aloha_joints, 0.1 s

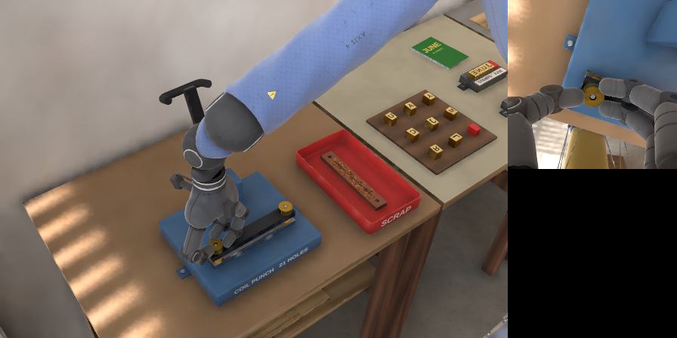R joints 136 -7 -118 102 -45 38 -85, 596 256 885, 0 0 -100, 32 -95 0, 17, tips 0 -21 158, 15 17 159, -15 19 160. Torso joints 445. Camera -11 579 1779, 58 -40 -71, -57 -82 -1
[2.381, -0.129, -2.068, 1.788, -0.788, 0.660, -1.489, 0.11, 0.000, -0.021, 0.158, 0.015, 0.017, 0.159, -0.015, 0.019, 0.160, 0.445]

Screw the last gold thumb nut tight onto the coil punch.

[2.330, -0.109, -2.014, 1.778, -0.881, 0.636, -1.076, 0.01, 0.000, -0.008, 0.151, 0.015, 0.006, 0.154, -0.015, 0.006, 0.153, 0.445]
